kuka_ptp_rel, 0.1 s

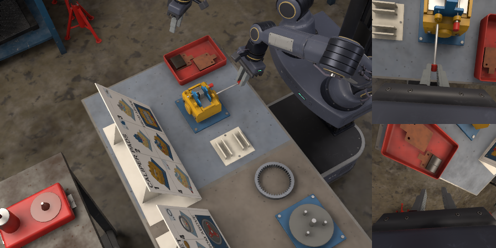R joints 64 30 79 94 125 -71 -104, 497 -340 169, 30 0 -95, 78 58 25, 34. L joints -18 39 39 109 118 -62 90, 390 -47 96, 34 0 -94, 0 -100 0, 12. Torso joints 444. Base. Camera 915 702 1367, -18 -47 -86, -88 47 -7

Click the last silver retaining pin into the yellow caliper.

L: GRIP(0.5)
